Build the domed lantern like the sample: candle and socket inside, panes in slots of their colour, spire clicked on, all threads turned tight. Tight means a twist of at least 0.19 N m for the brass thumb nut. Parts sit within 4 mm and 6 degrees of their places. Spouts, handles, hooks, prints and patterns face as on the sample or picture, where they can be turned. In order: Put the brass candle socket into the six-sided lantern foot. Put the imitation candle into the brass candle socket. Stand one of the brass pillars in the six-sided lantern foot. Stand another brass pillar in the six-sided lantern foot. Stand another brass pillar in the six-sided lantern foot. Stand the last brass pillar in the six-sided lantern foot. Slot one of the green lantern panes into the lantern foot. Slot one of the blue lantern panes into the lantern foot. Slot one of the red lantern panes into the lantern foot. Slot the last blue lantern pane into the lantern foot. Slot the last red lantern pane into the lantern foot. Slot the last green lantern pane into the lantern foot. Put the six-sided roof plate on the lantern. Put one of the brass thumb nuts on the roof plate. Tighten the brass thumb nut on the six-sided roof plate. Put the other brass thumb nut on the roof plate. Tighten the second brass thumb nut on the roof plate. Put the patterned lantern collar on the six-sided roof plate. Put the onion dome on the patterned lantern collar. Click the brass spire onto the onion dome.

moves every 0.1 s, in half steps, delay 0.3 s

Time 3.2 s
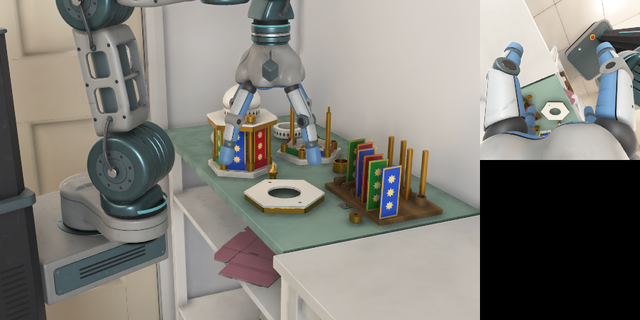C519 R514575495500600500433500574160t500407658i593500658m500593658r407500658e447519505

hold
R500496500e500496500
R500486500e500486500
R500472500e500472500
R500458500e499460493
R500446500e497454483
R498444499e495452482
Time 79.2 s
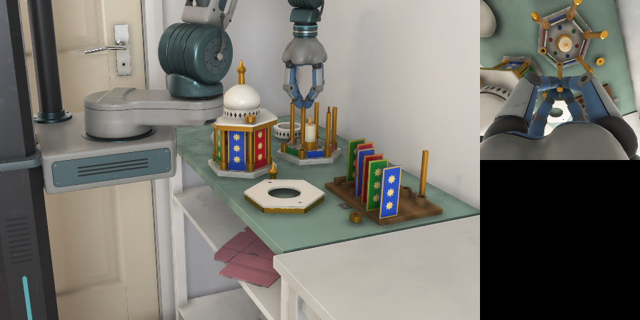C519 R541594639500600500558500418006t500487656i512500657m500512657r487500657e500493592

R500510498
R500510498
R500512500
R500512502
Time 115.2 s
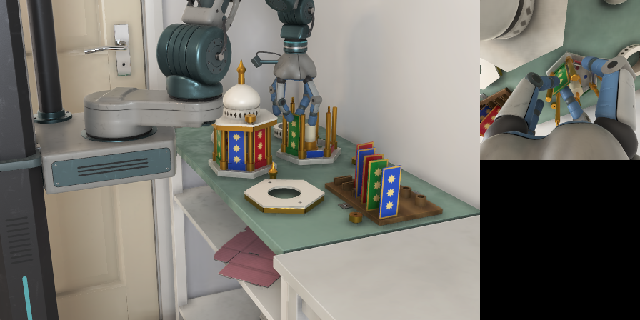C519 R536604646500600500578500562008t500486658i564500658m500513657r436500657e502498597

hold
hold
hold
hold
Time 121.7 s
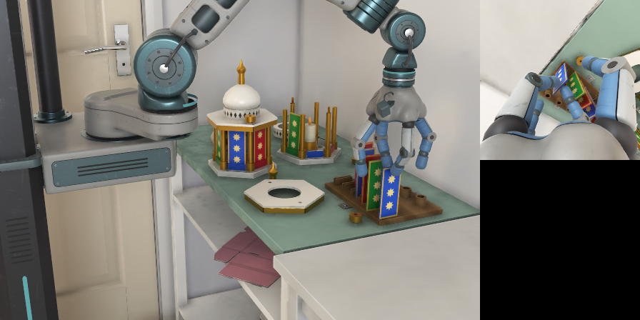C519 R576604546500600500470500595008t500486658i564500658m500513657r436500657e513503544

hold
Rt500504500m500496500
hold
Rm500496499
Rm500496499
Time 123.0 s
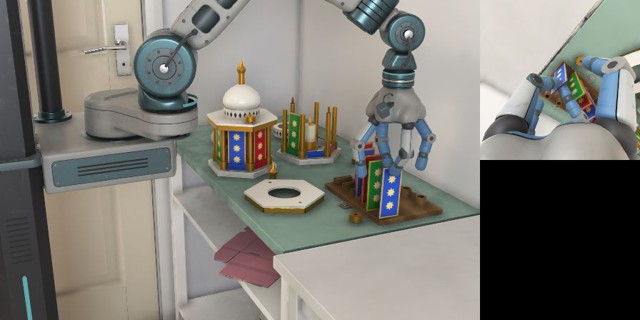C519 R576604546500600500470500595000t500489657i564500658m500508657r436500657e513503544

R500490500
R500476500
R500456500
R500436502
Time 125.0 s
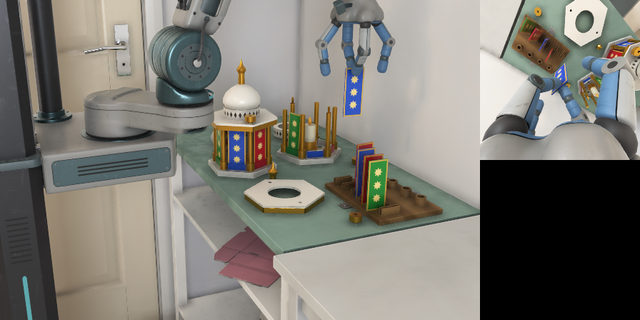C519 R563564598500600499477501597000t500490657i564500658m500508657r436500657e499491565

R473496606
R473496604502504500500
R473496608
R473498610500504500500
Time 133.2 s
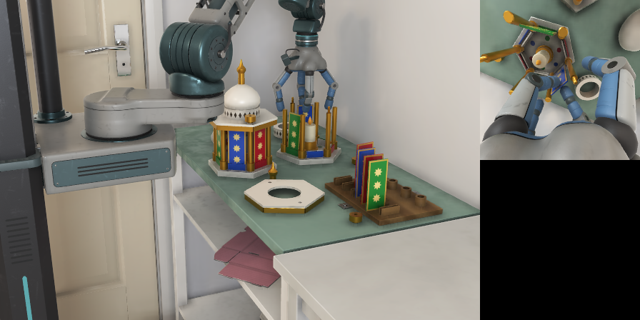C519 R545604670499600499488500599008t500486658i564500658m500513658r436500657e509510615

R500494500
R500492500
R500486500
R500472500
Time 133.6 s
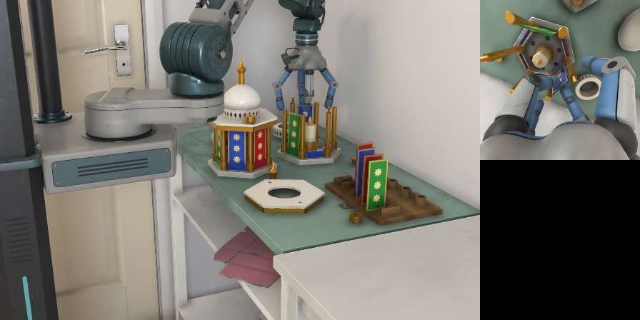C519 R545603670500600499488500599008t500486658i564500658m500513658r436500657e509510615

R500456500
R500446496
R503442488
R511452463500498500500
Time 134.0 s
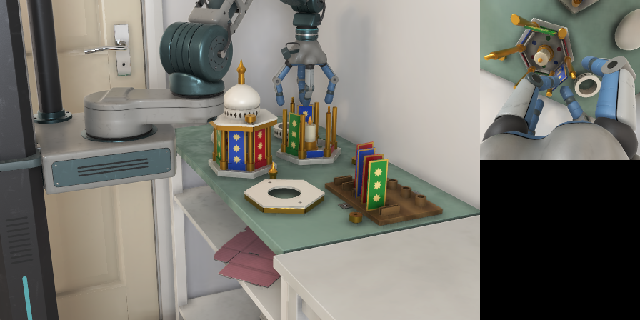C519 R545599670500600500488500599008t500486658i564500658m500513658r436500657e508508614

R519466437500496500500
R525482414500492500500
R528492400500488500500
R531502394498486500500
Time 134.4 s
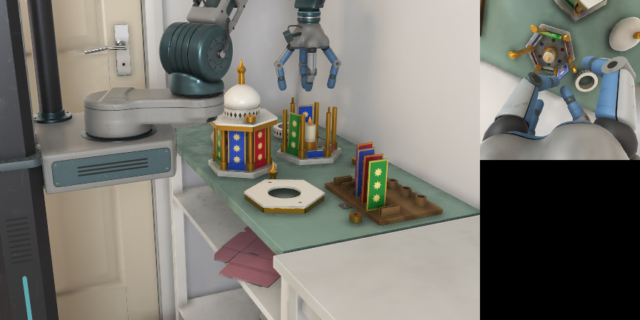C519 R547588665500600500487500599008t500486658i564500658m500513658r436500657e506504609

R531508392498486502500
R531514394500486502500
R531518394500486500500
R531518392500484500500
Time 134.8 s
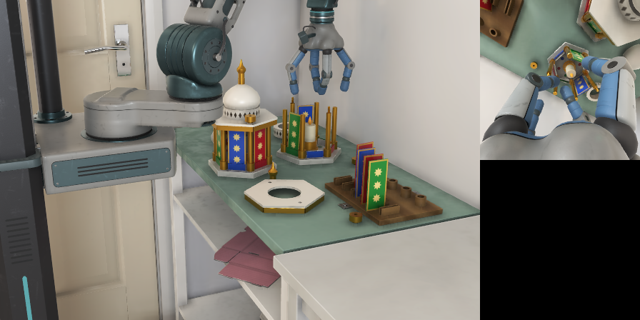C519 R553587643500600500478500598008t500486658i564500658m500513658r436500657e506499595

R531514394500484500500e503500438
R533506394500486500500e501500438
R531502392500486500500e501498442
R531498394498486500500e500498446
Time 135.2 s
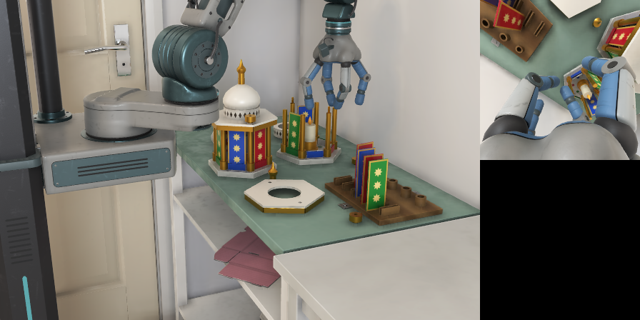C519 R559590621500600500467500594008t500486658i564500658m500513658r436500657e507497582

R530498398498488500500
R527504412500492498500
R522512430500496498500
R512518455500498500500
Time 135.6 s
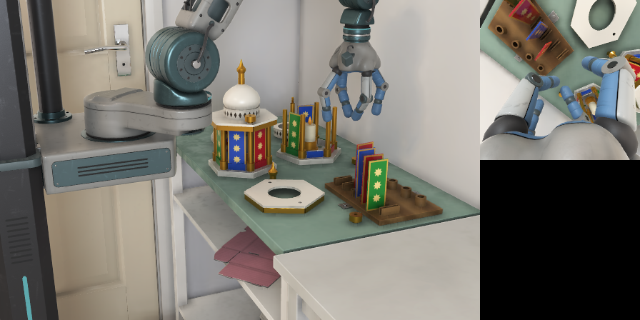C519 R566591598500600500457500590008t500486658i564500658m500513658r436500657e507497569

R506522476
R503520492
R502514498498500500500
hold
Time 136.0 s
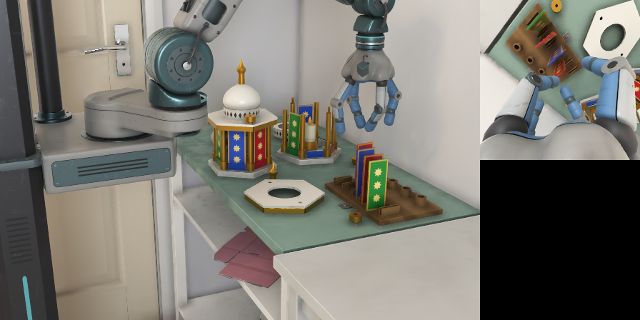C519 R570593585500600500454500589008t500486658i564500658m500513658r436500657e508497562

R500504500
hold
R500502500
hold
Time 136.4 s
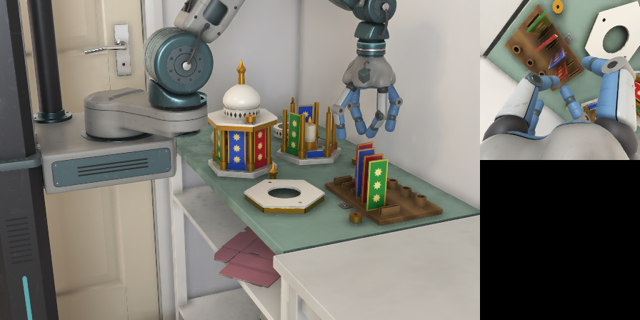C519 R570596584500600499454501589008t500486658i564500658m500513658r436500657e510498562

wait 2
R500508502500498500500
R500518502500496500500
R500524502
R500526500502498500500
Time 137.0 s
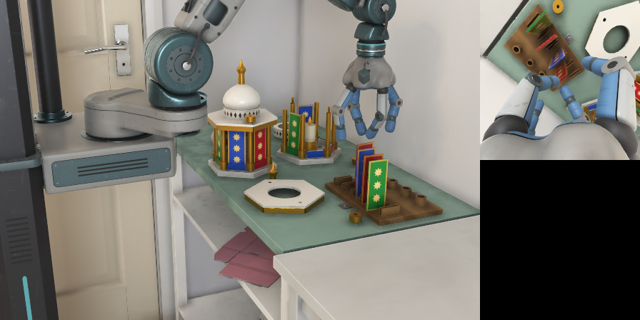C519 R570596584500600499454501589008t500486658i564500658m500513658r436500657e510498562

R500524500502498500500
R500520498
R500512500
R500506500
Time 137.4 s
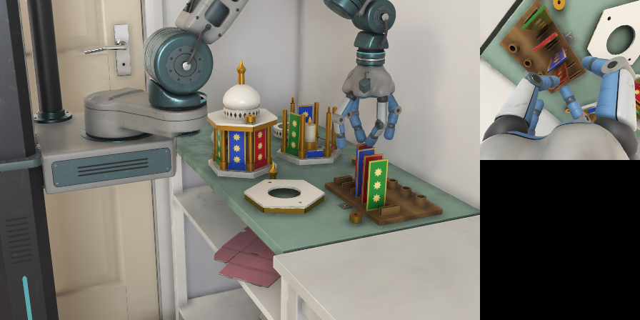C519 R570602584500600500452500588008t500486658i564500658m500513658r436500657e512500562

hold
R500502500
hold
hold
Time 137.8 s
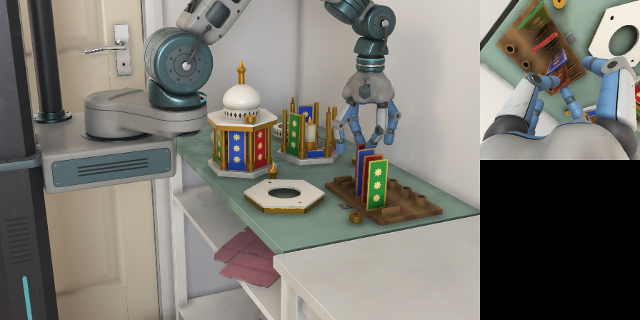C519 R570604584500600500452500588008t500486658i564500658m500513658r436500657e513501563

Rt500504499m500496499
hold
Rm500496499
Rm500496499
Rt500501500m500495499
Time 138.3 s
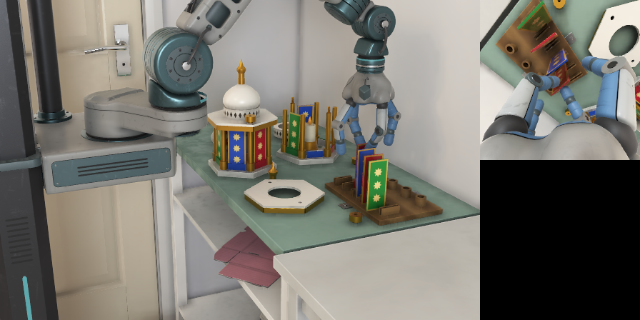C519 R570604584500600500452500588007t500487658i564500658m500513658r436500657e513501563

Rt500502501
Rt500503500m500495498
Rt500504500m500494497
R500500500t500504498
Rt500504497
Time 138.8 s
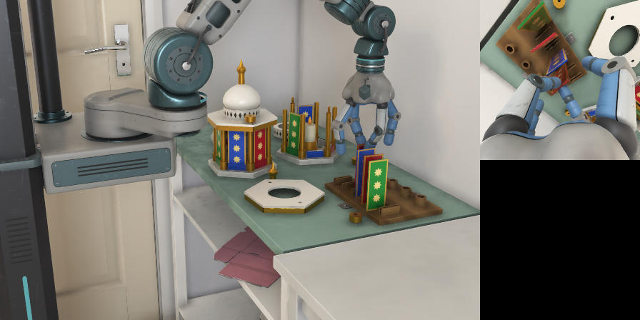C519 R570604584500600500452500588000t500489658i564500658m500509657r436500657e513501563

Rt500501498
hold
R500498500
R500490500
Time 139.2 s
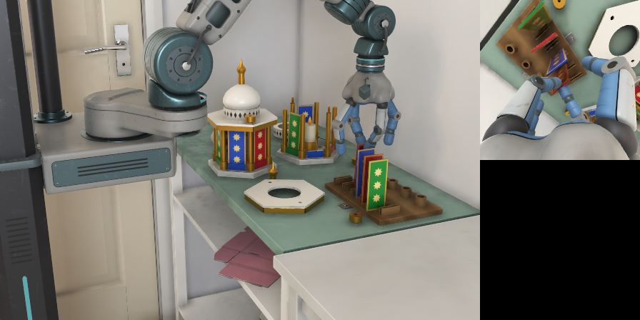C519 R570604584500600500452500588000t500491658i564500658m500509657r436500657e513501563

R500478500
R500458500
R498438502
R493422513500496500500
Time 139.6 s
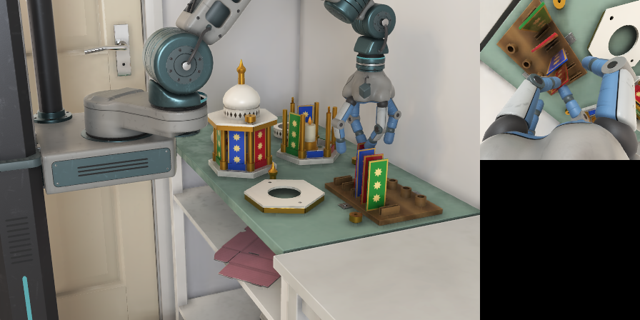C519 R570603584500600500452500588000t500489658i564500658m500508657r436500657e513501563

R485416531500492500500
R474424554500486500500
R462440573500478502500
R455456587500474502500
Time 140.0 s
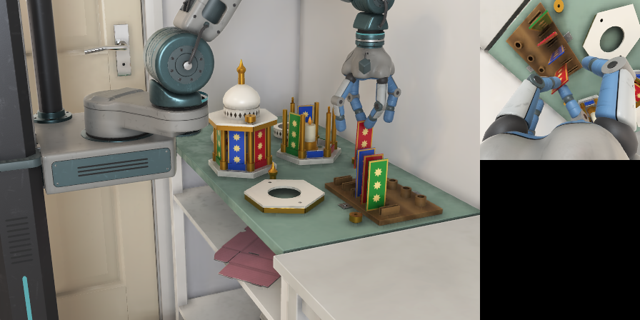C519 R569589586500600500450500587000t500489658i564500658m500508657r436500657e508497562

R454468595500472502500
R452476596500472500500
R452478596500472500500
R452478596500474500500
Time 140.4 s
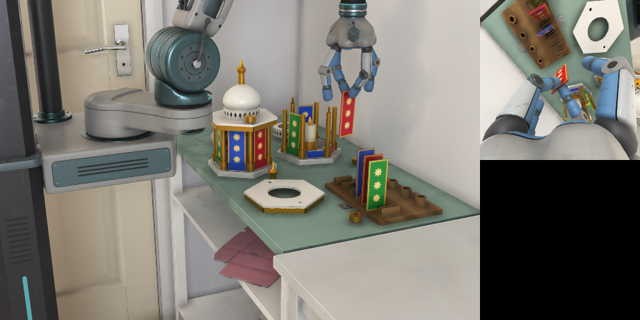C519 R561577602500600500437500578000t500489658i564500658m500508657r436500657e501492566

R456476597500474500500
R458476597500472502500e500508546
R458476597500472502500e504512550
R456476597500474500500
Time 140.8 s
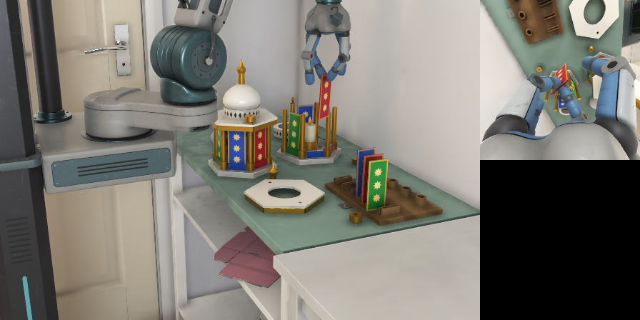C519 R551572623500600500423500564000t500489658i564500658m500508657r436500657e498491575

R454478597500474500500
R457486591500478500500
R461496581502482500500
R471516560502490500500
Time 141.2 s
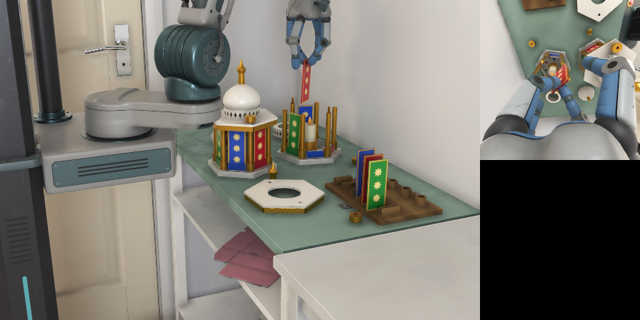C519 R542567643500600500412500547000t500489658i564500658m500508657r436500657e498493585

R481536539
R493560517
R498578506
R500584498
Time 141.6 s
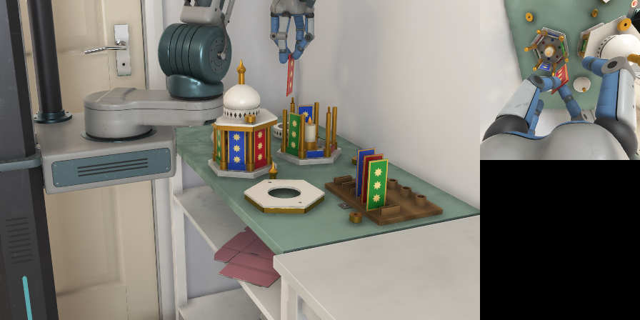C519 R534568659500600500407500537000t500489658i564500658m500508657r436500657e497495596

R500580498
R500562498
R500542500
R500524500
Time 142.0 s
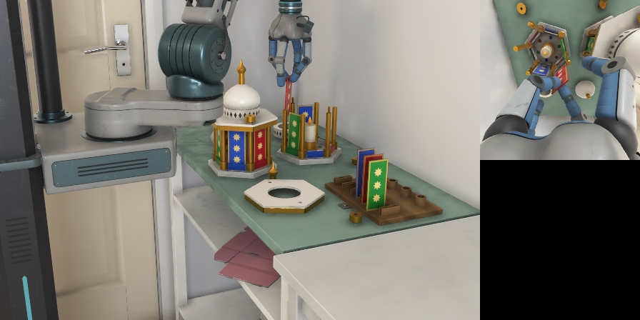C519 R534584660500600500407500537000t500489658i564500658m500508657r436500657e499498600

R500514500500498500500
R500510500
R500510500500500500500
hold
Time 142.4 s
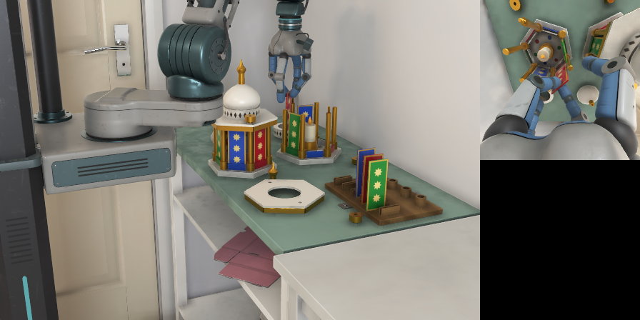C519 R534592660500600500407500537000t500489658i564500658m500508657r436500657e500500602

hold
hold
hold
hold
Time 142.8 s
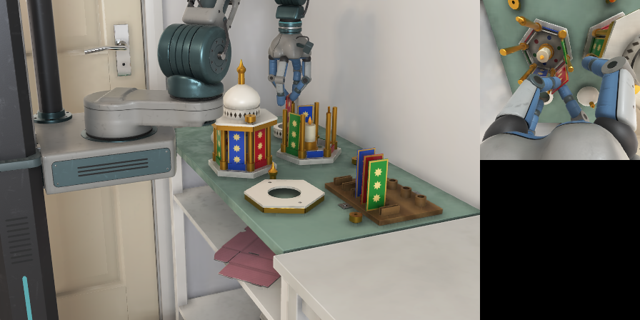C519 R534594660500600500407500537000t500489658i564500658m500508657r436500657e501500603

hold
R500502500
R502506500
R504508498
R504508498
R504510498
R504510500
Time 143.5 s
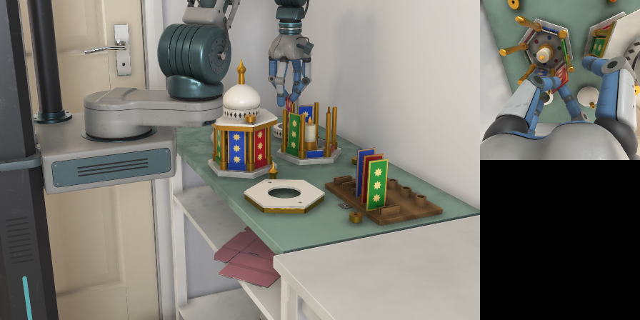C519 R534595660500600500407500537000t500489658i564500658m500508657r436500657e501501603

R502510500
R500510500
R500512500
R500510500
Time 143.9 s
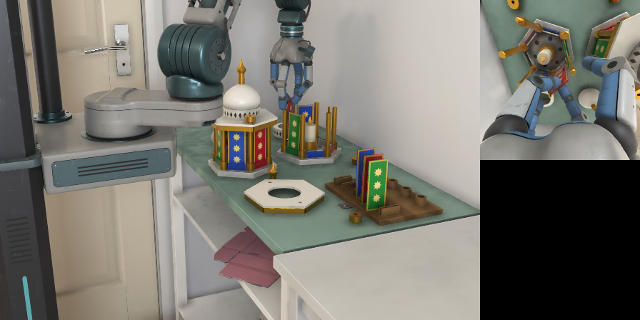C519 R535597660500600500407500537000t500489658i564500658m500508657r436500657e502501604

R500510500e502510498
R500510500
R498510500
R496508502
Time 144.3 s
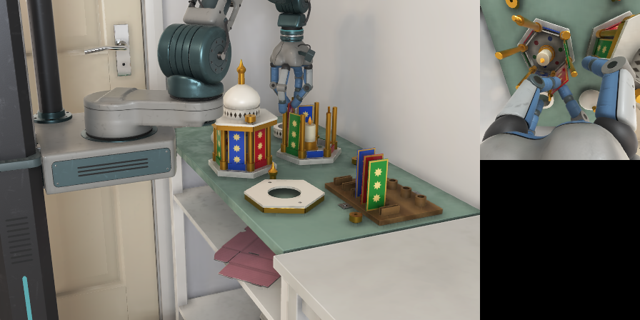C519 R535599660500600500407500537000t500489658i564500658m500508657r436500657e502502604

R494508502
R494508502
R494510503
R494510504
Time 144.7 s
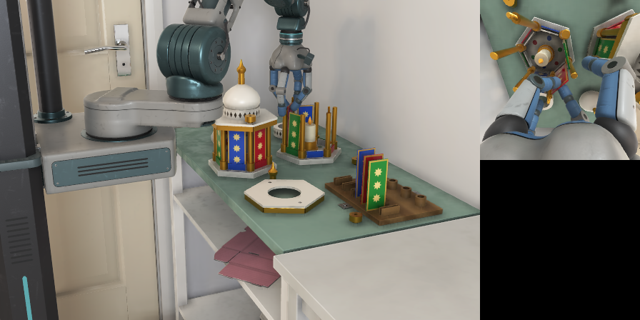C519 R534601660500600500407500537000t500489658i564500658m500508657r436500657e502504604

R496508502
R498508500
R500508498
hold
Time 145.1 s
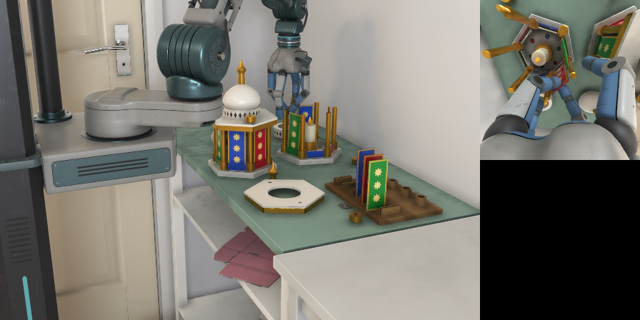C519 R533603661500600500407500537000t500489658i564500658m500508657r436500657e502504605

R500500500
hold
hold
hold
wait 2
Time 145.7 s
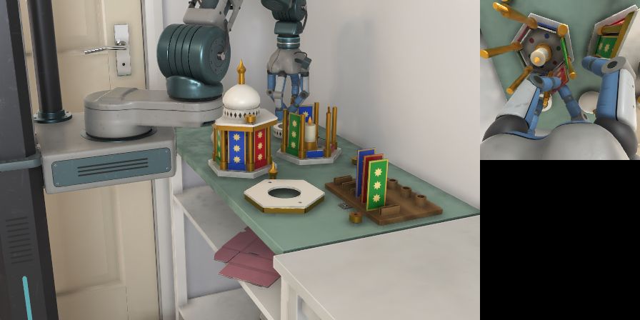C519 R533604661500600500407500537000t500489658i564500658m500508657r436500657e502504605

R504500498t500501500m500500499
R506500496
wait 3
Rt500499500m500501500
hold
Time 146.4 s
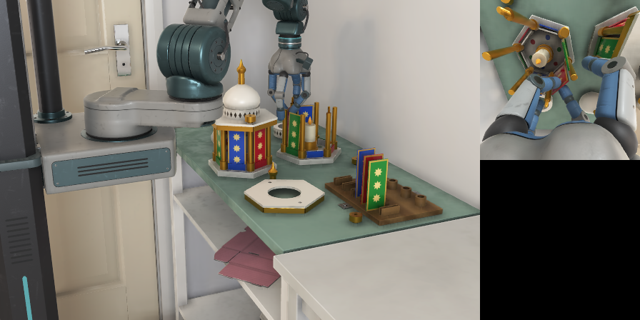C519 R534604661500600500407500537001t500490658i564500658m500509657r436500657e502504605

Rm500501500
Rt500499500m500501500
Rt500499500m500501500
hold
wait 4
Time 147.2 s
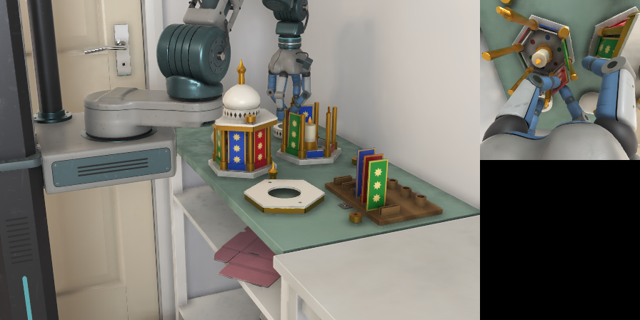C519 R534604661500600500407500537004t500488658i564500658m500511657r436500657e502504605

Rt500499500m500502501
hold
Rt500499500
Rt500499500
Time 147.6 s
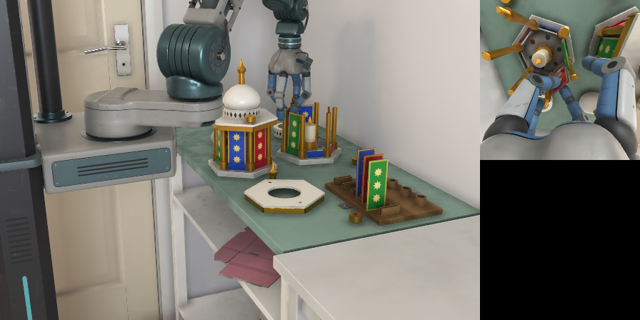C519 R534604661500600500407500537004t500488658i564500658m500511657r436500657e502504605

Rm500501500
hold
hold
hold
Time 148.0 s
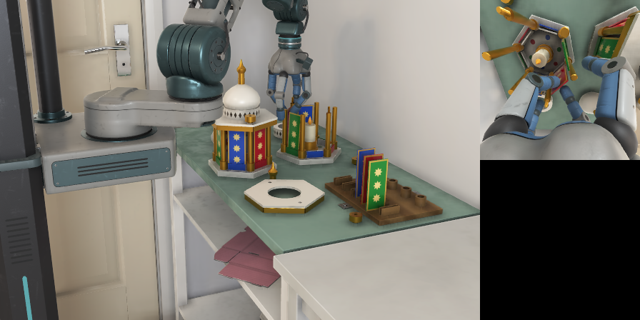C519 R534604661500600500407500537007t500487658i564500658m500513658r436500657e502504605

hold
hold
hold
hold
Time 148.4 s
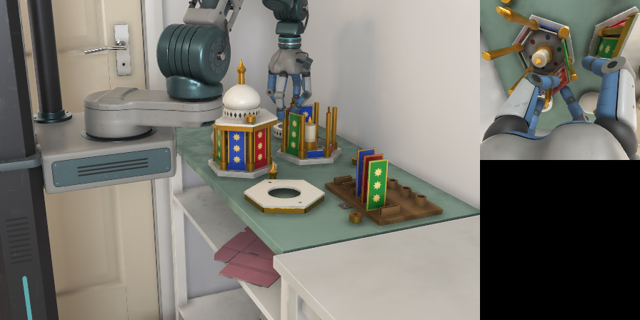C519 R534604661500600500407500537008t500486658i564500658m500513657r436500657e502504605

hold
hold
hold
hold
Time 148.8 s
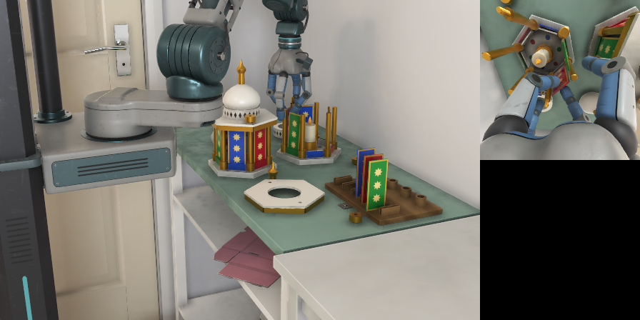C519 R534604661500600500407500537008t500486658i564500658m500513657r436500657e502504605

hold
hold
hold
hold
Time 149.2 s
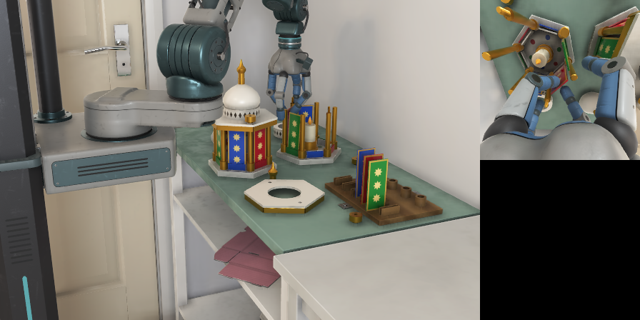C519 R534604661500600500407500537008t500486658i564500658m500513657r436500657e502504605

hold
hold
hold
hold
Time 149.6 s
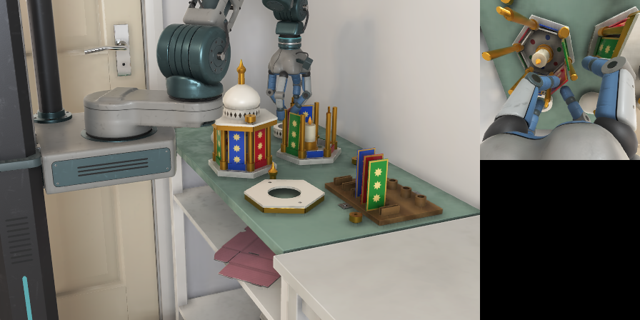C519 R534604661500600500407500537008t500486658i564500658m500513657r436500657e502504605

hold
hold
hold
hold
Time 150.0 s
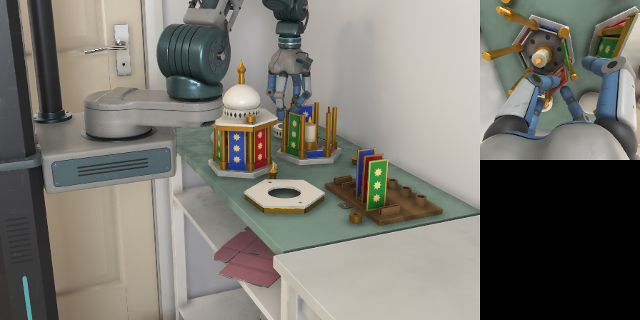C519 R534604661500600500407500537008t500486658i564500658m500513657r436500657e502504605

hold
hold
R500496500
R500494500
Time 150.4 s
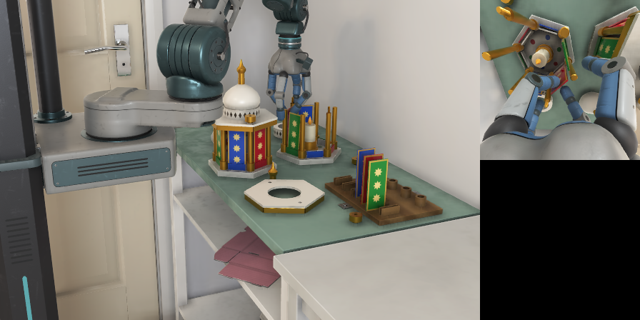C519 R534604661500600500407500537008t500486658i564500658m500513657r436500657e502504605

R500494500
R500494500
R500490500
R500476500
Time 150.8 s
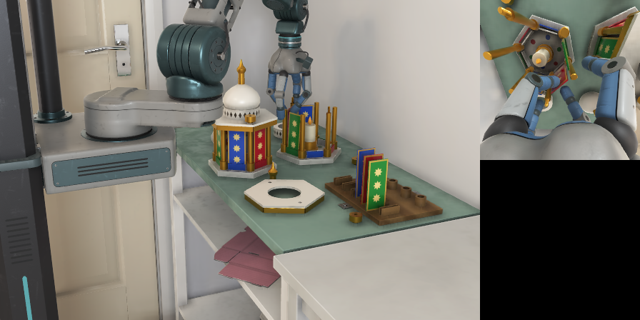C519 R534603661500600500407500537008t500486658i564500658m500513657r436500657e502504605

R500462500
R500448498
R503442492
R510448475500502500500
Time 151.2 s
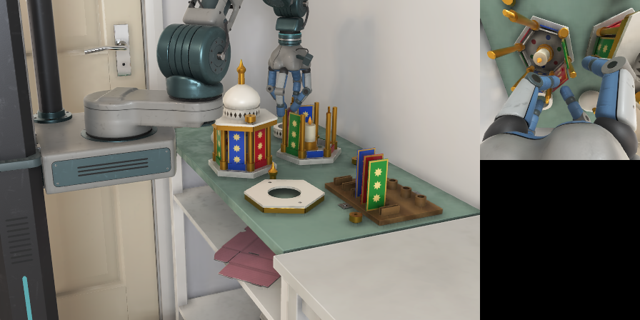C519 R534601661500600500407500537008t500486658i564500658m500513657r436500657e502503604

R520462451500506500500
R530476426500514500500
R537488411498522500500
R540498403498526500500
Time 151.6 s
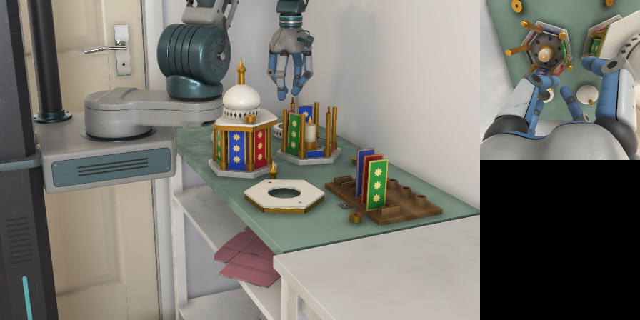C519 R534589658500600500407500537008t500486658i564500658m500513657r436500657e500499600

R540504399500528502500
R540508399500530500500
R540512401500530500500
R540516403500528500500
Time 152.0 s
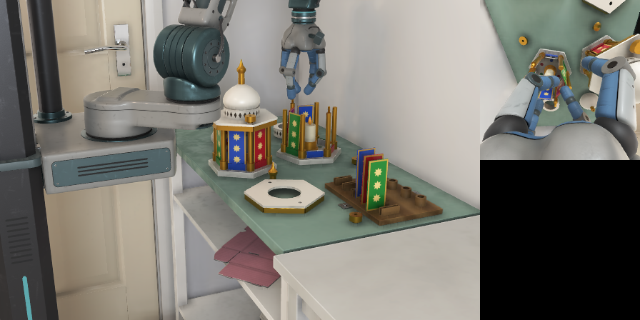C519 R542586641500600500413500550008t500486658i564500658m500513657r436500657e500495588

R540520401500528500500
R540516401498530500500
R540508403498530500500e508506452
R540500401500530500500
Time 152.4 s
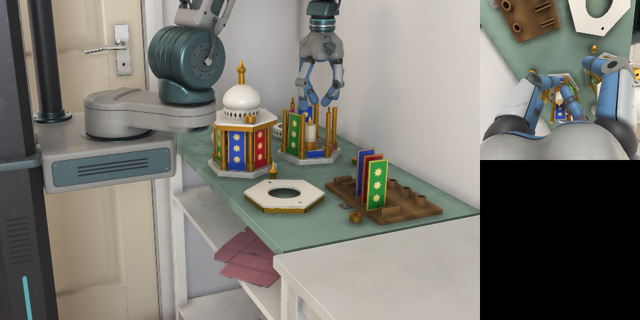C519 R550589620500600500426500567008t500486658i564500658m500513657r436500657e501494576

R540498399500528500500
R540498403500526500500
R537502411500524500500
R532508422500518500500
